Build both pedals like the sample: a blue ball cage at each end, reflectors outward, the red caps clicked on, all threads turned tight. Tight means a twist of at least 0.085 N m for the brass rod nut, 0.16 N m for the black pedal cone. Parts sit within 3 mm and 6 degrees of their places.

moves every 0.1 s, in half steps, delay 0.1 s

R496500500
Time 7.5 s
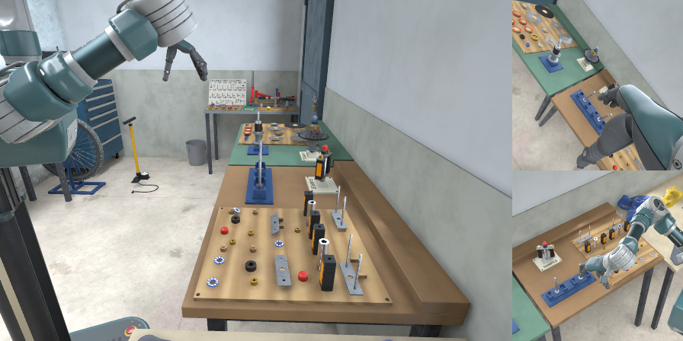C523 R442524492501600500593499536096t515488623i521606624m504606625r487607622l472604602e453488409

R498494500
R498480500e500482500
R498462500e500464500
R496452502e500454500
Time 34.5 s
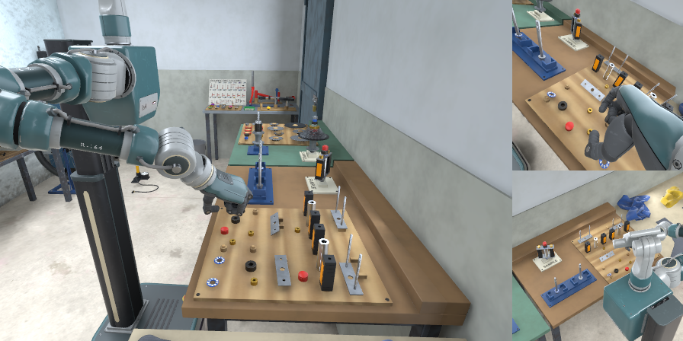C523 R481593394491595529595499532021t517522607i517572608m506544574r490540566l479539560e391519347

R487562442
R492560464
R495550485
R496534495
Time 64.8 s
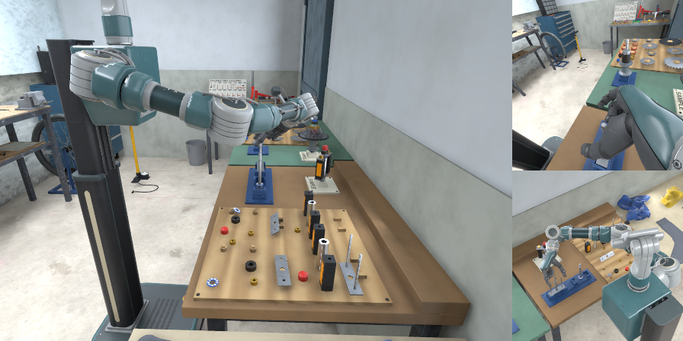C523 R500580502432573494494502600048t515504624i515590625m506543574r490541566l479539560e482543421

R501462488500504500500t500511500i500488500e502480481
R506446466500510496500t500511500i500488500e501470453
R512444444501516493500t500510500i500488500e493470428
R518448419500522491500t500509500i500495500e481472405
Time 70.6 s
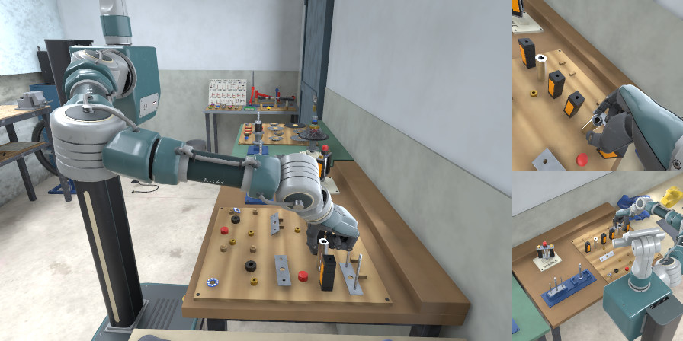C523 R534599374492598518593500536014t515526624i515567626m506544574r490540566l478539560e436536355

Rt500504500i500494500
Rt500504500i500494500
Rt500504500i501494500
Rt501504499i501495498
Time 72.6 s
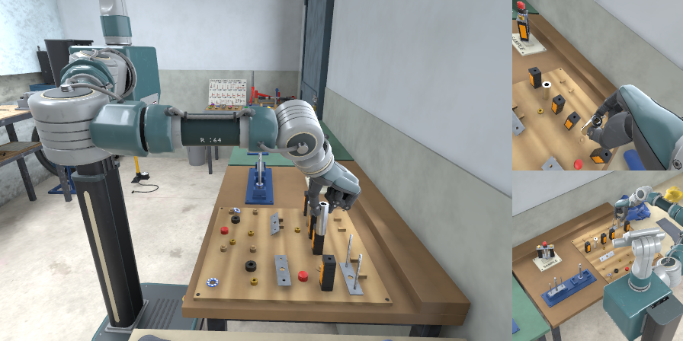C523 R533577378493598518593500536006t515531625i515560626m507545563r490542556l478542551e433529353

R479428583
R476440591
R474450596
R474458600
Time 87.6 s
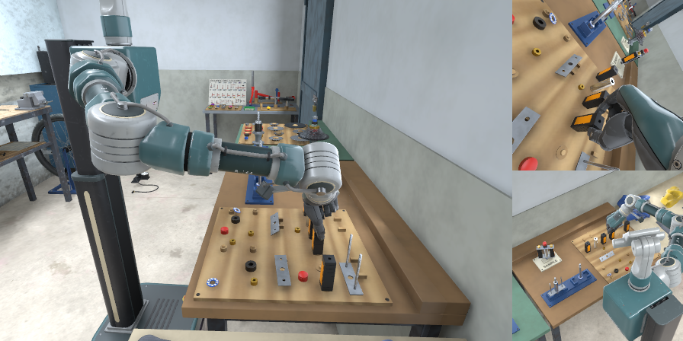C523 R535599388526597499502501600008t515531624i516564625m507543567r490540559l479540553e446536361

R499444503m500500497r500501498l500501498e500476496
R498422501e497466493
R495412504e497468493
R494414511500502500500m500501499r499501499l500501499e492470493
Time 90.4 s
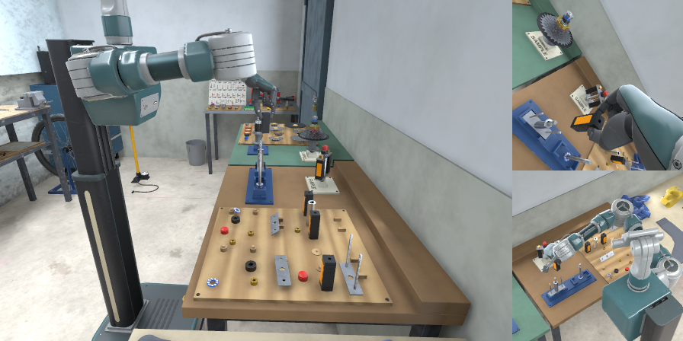C523 R506556499505596474599500515009t515531624i516564625m507544563r490542556l478542551e485507425

R485522553502518499500e497506570
R492534526500508500500
R497540508500504500500
R498536501e504536505
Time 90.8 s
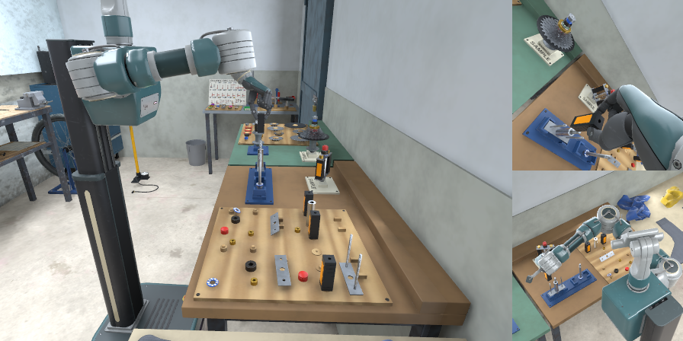C523 R504561511502596473600499501009t516531624i516564625m507545563r490543556l478542550e484506441

R497526499
R497512499
hold
hold
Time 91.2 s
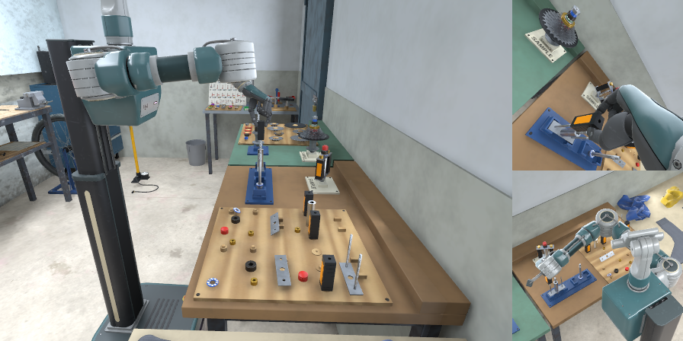C523 R504566511501596474600499500009t516531624i516564625m507545563r490543556l478542550e485511441

hold
hold
R497500499
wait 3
R497500499
R497502497
R497506497502500499500
R497510499
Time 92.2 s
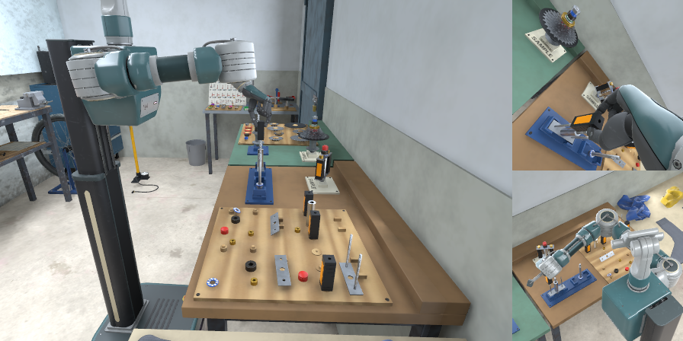C523 R503567511501596474600499500009t516531624i516564625m507545563r490543556l478542550e485511441

R497512499
R498512501
R498510501
R498506501
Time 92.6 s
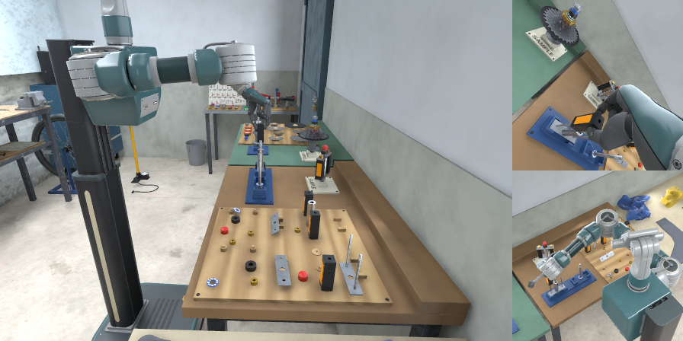C523 R503569510502597474600498500009t516531624i516564625m507545563r490543556l478542550e485513441

R496506502
R496508502
R498508501
hold
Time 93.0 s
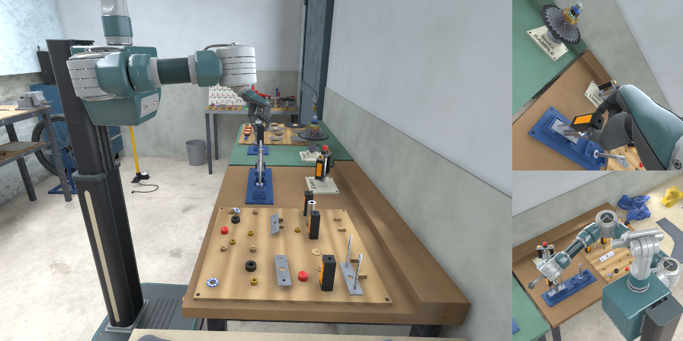C523 R503571511502597474600498500009t516531624i516564625m507545563r490543556l478542550e485514441

hold
hold
R498516501
R498534501e502536499
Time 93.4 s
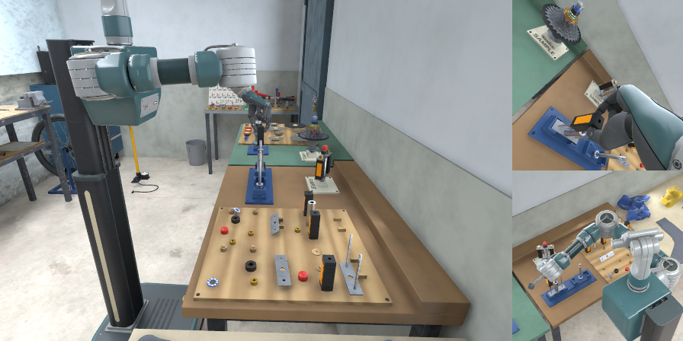C523 R503571511502597474600498500009t516531624i516564625m507545563r490543556l478542550e485514441

R498550501
R498556501500502500500e498568501
R496558500e496580495
R496556500e493576494
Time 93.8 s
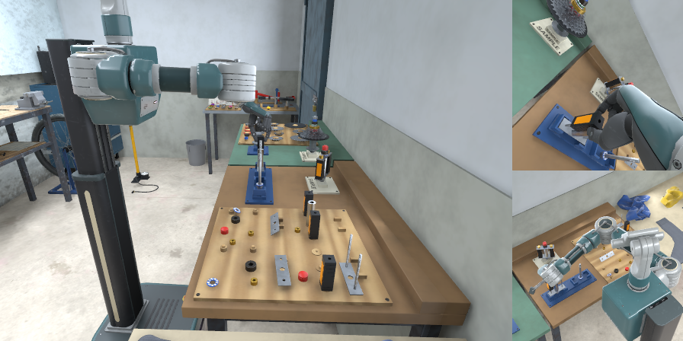C523 R503582511501597474600499500009t516531624i516564625m507545563r490543556l478542550e485523441

R498542501e493552499
R498530501e494536501
R498514501
hold
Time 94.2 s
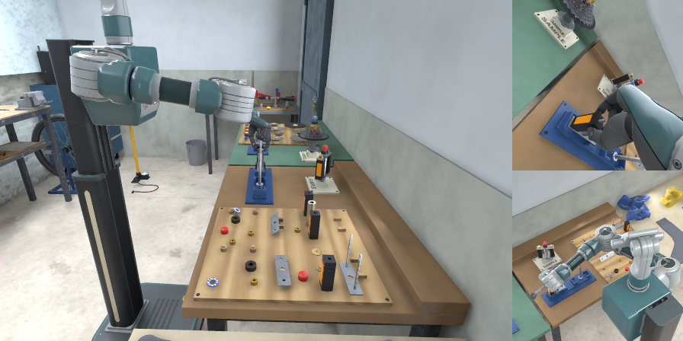C523 R503590511501597474600499500009t516531624i516564625m507545563r490543556l478542550e484535441

hold
R498500501500498500500t501514496i502486496
Rt500505499i500495499
Rt500499500i500501500
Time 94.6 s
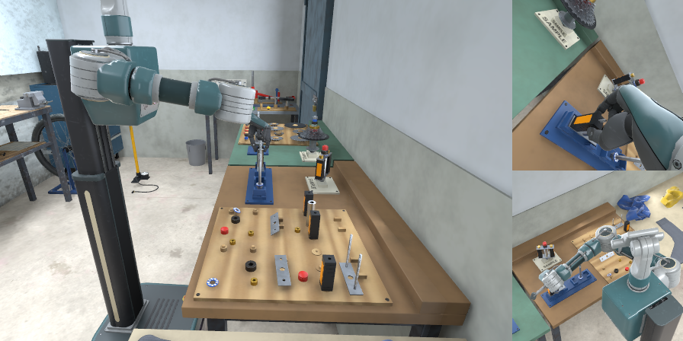C523 R503591511501597474600499500009t516531624i516565625m507545563r490543556l478542550e484536441

Rt500499500i500501500
Rt500498500i500502500
Rt500498500i500502500
Rt500496500i500504500
Rt500495500i500503500m500499502r500499502l500499501
Rm500498506r500499504l500499503
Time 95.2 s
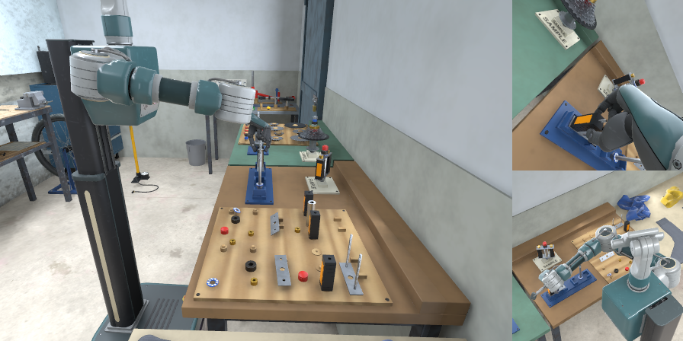C523 R503591511501597474600499501015t515527624i516569625m507545563r490543556l478542550e484536440

Rt500497500m500498507l501498506
Rm500499507r500499506l500499504
Ri500501500m499500505l500500502
Rm499501504r500499505l500500502
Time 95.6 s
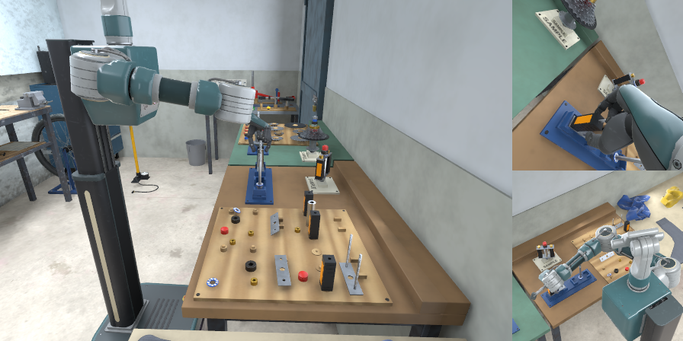C523 R503591511501597474600499501019t515523624i516570625m507543570r490541561l478540556e484536440

Rr500500502
Ri499500500r500500502
R497496499l501500501
R497480499l501500501
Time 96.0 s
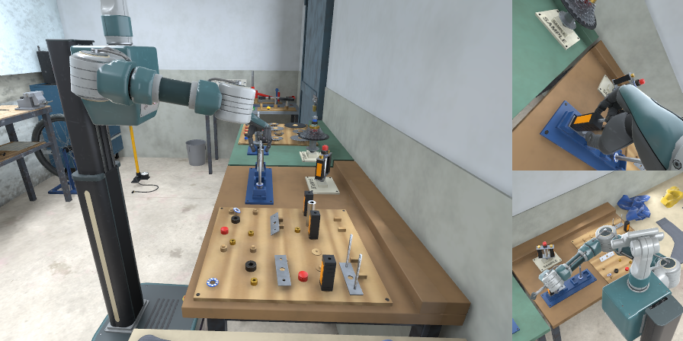C523 R503591511501597474600499501020t515523624i516572625m506544574r490540565l478540557e484536440

R497460499
R500438496l500500501
R502422486502504499500l500499501e508456488
R506422464504512500500e510434465
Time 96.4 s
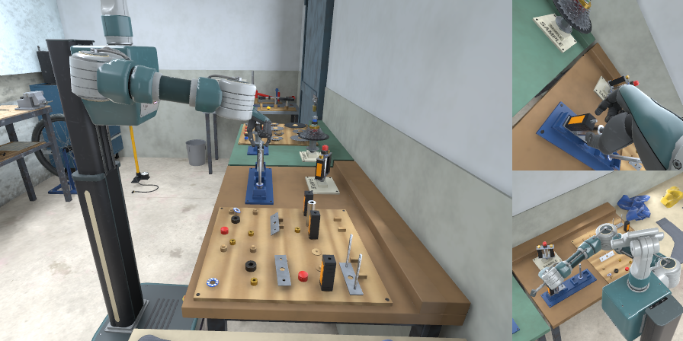C523 R503583510501597474600499500020t515523624i515572625m506544574r490540566l479540558e485533440

R511432438507520501500e510414445
R517448413509526500500
R519460399510530498500e493412409
R520472390512532497500e483408402
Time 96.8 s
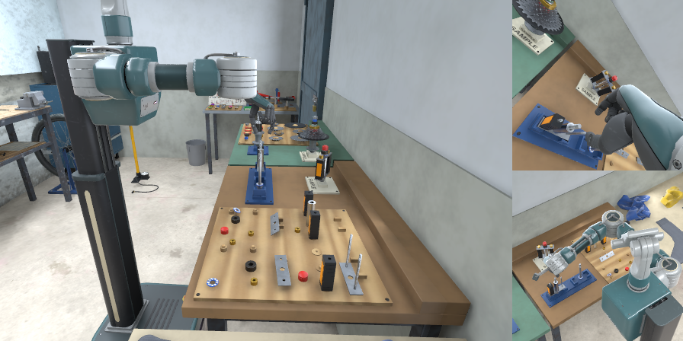C523 R506569499499598479599499488020t515523624i515572625m506544574r490540566l478539559e486519429

R521474389512534497500e476428401
R520486387513534499500e473474403
R523490388512534497500e469496400
R521494389511534495500e465506406
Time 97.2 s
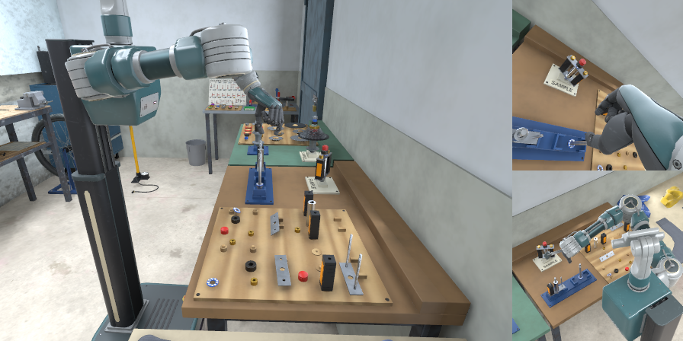C523 R510564476497599489594499465020t515523624i515572625m506544574r490540566l478539559e482505408

R520496390510536493500e461508410
R520500390510536493500
R521502389509534491500
R521504389507534492500
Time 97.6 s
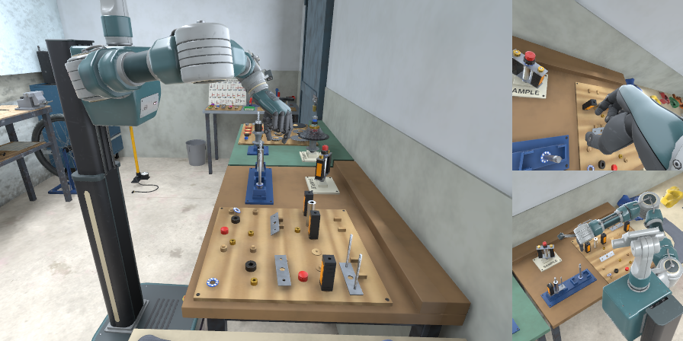C523 R515564452500600498582499442020t515523624i515572625m506544574r490540566l478539559e473507388

R520504390507534492500e448512429
R520506390507534490500e446510435
R520510390507534490500e443510438
R520512390507534490500
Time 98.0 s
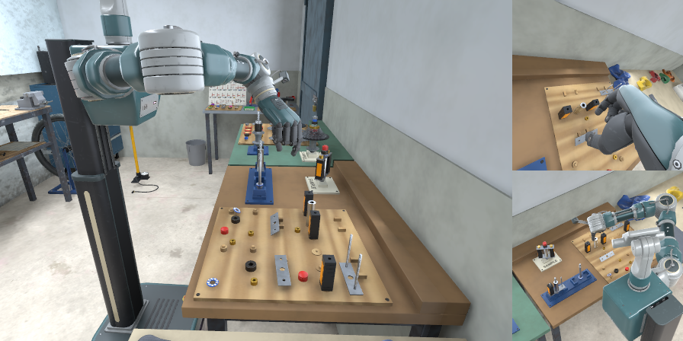C523 R519565429506600504565499424020t515523624i515572625m506544574r490540566l478539559e462509373

R520512390506534489500
R520516391505534487500
R519518392505534487500e455518466
R519520394505534487500e461518472
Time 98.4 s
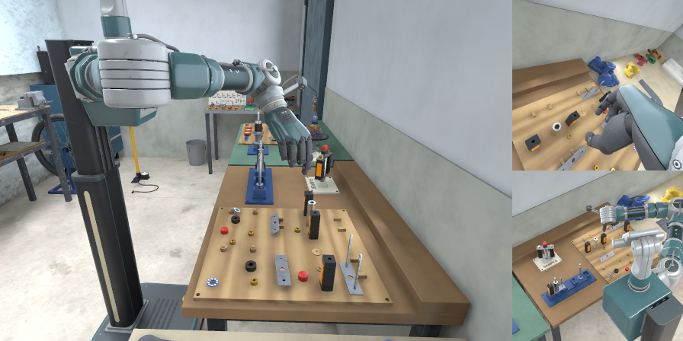C523 R524568405515599506545499411020t515523624i515572625m506544574r490540566l478539559e451513363

R519524394503534488500e464524475
R518530397503534488500e472522482
R518534397501534488500
R516542402501532488500
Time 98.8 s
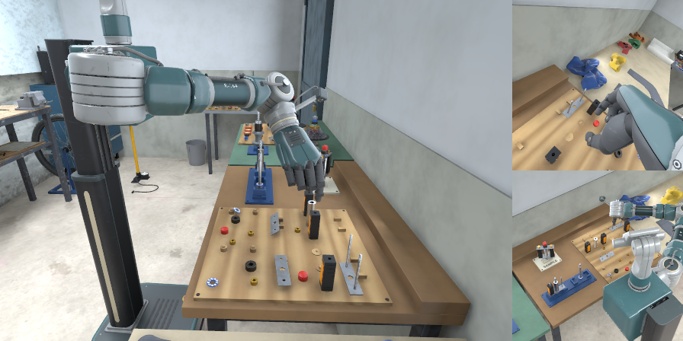C523 R529573383525597505522499402020t515523624i515572625m506544574r490540566l478539559e444517358

R516550411501528488500
R512558431499522489500
R507560453499516494500
R503550477498508496500
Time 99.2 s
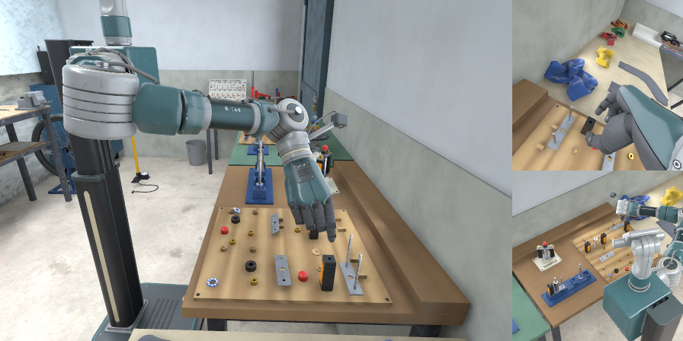C523 R533584364532595500502499400020t515523624i515572625m506544574r490540566l478539559e442522357

R501536493
R498520501
hold
hold
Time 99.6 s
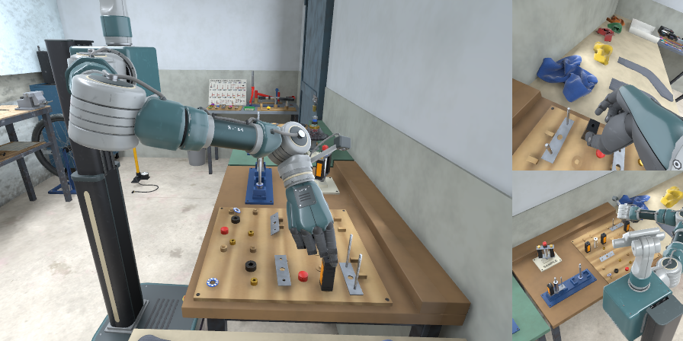C523 R533592360534594498498499400020t515523624i515572625m506544574r490540566l478539559e443526357

hold
hold
R499498503500502500500
R500496504
Re506496504
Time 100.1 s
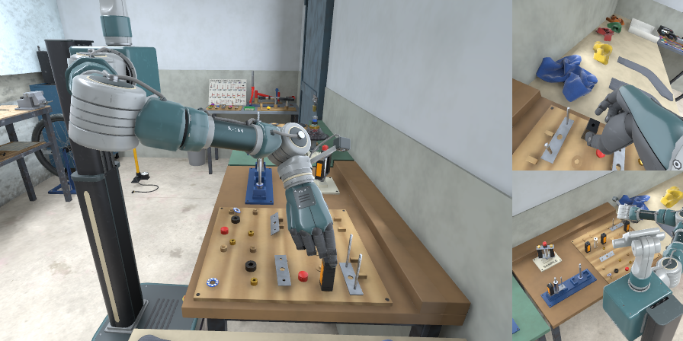C523 R533592360534594498497499400020t515523624i515572625m506544574r490540566l478539559e443526357

hold
hold
hold
hold
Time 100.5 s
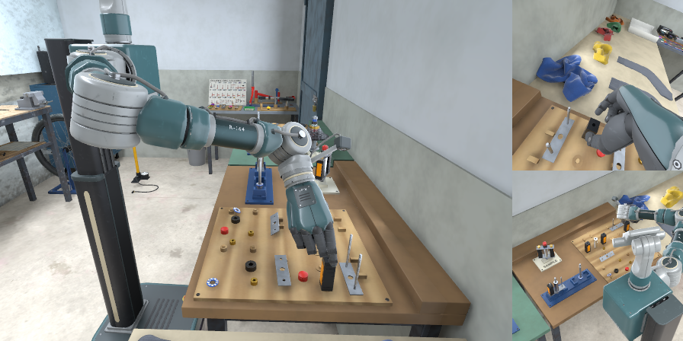C523 R534592360534594498497499400020t515523624i515572625m506544574r490540566l478539559e444525358

R496502502
R496506502
R496510502
R499512503
R499512503
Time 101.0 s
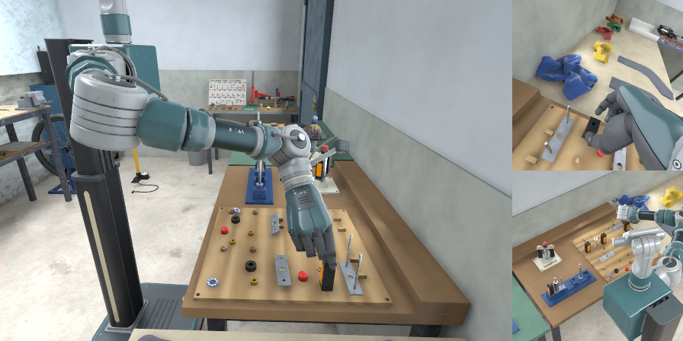C523 R533594360534594498497499400020t515523624i515572625m506544574r490540566l478539559e443526358

R498510501
R496508502
R496510502
R497510503
